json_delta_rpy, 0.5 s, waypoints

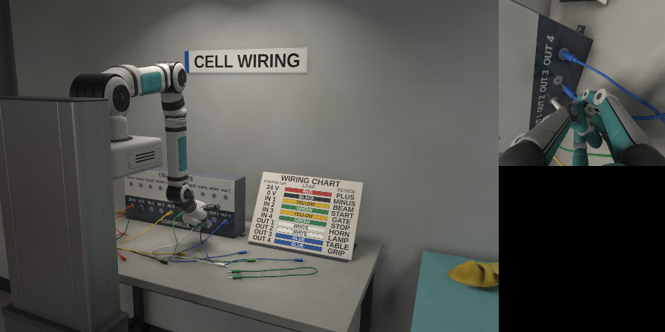R 633 56 71, 70 0 -71, -58 58 -57, 17, tips 0 28 98, 3 -5 141, -7 -11 122, -7 3 142, -26 -8 109. Base. Camera -719 -782 643, 88 42 -20, 43 -90 1

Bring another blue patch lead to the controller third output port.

{"arm": {"position": {"x": 5.9, "y": -1.2, "z": -0.4}, "grip": 0.10, "thumb": {"thumb_x": 0.0, "thumb_y": -0.9, "thumb_z": 1.6}, "index": {"index_x": -7.3, "index_y": 4.2, "index_z": -5.4}, "middle": {"middle_x": -2.2, "middle_y": -2.3, "middle_z": -3.5}, "ring": {"ring_x": 7.7, "ring_y": -5.5, "ring_z": -5.8}, "little": {"little_x": -0.1, "little_y": 0.0, "little_z": -0.1}}}
